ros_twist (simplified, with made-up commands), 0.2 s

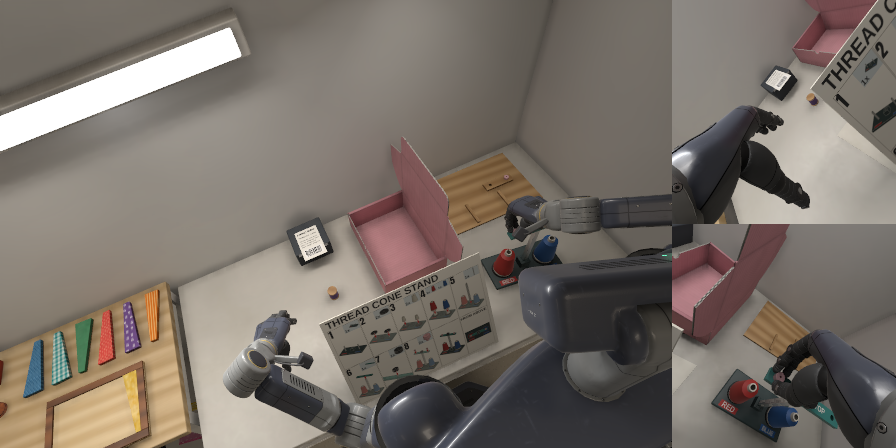R 384 -252 239, 0 0 -100, 100 -8 0, 9, tips 15 35 125, 24 57 126, 6 60 125, -10 43 56, -22 42 51. L 400 381 218, 0 0 -100, -90 43 0, 96, tips 15 12 123, 21 -106 124, 4 -106 125, -13 -107 122, -28 -104 102. Base. Camera 16 249 1151, 56 -10 -82, -41 -89 -18

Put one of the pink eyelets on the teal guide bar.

right_twist: {linear: {x: 0.000, y: 0.000, z: 0.000}, angular: {x: 0.00, y: 0.00, z: 0.00}}
right_gripper: {position: 0.012}
right_thumb: {thumb_x: -0.004, thumb_y: -0.014, thumb_z: 0.001}
right_index: {index_x: -0.001, index_y: 0.017, index_z: 0.003}
right_middle: {middle_x: 0.004, middle_y: 0.017, middle_z: 0.002}
right_ring: {ring_x: 0.000, ring_y: 0.000, ring_z: 0.000}
right_little: {little_x: 0.000, little_y: 0.000, little_z: 0.000}
left_twist: {linear: {x: 0.000, y: 0.000, z: 0.000}, angular: {x: 0.00, y: 0.00, z: 0.00}}
left_gripper: {position: 0.096}
left_thumb: {thumb_x: 0.000, thumb_y: 0.000, thumb_z: 0.000}
left_index: {index_x: 0.000, index_y: 0.000, index_z: 0.000}
left_middle: {middle_x: 0.000, middle_y: 0.000, middle_z: 0.000}
left_ring: {ring_x: 0.000, ring_y: 0.000, ring_z: 0.000}
left_little: {little_x: 0.000, little_y: 0.000, little_z: 0.000}
cmd_vel: {linear: {x: 0.000, y: 0.000}, angular: {z: 0.00}}
